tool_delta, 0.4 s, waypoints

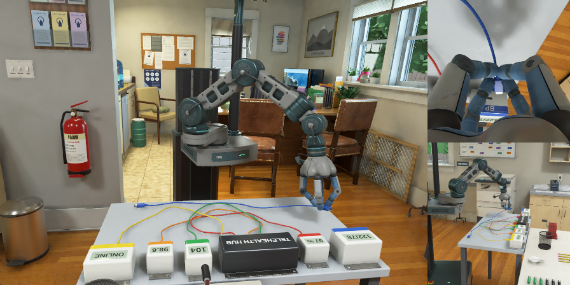R 367 434 886, 13 98 -18, 91 -19 -37, 14, tips 0 -13 154, 9 0 152, 0 20 157, -22 0 157. Base. Camera 509, 1 26 97, 100 -3 0

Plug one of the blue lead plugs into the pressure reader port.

R463530536516506521486t500502499i497500499m500484493r516500493 B500500500
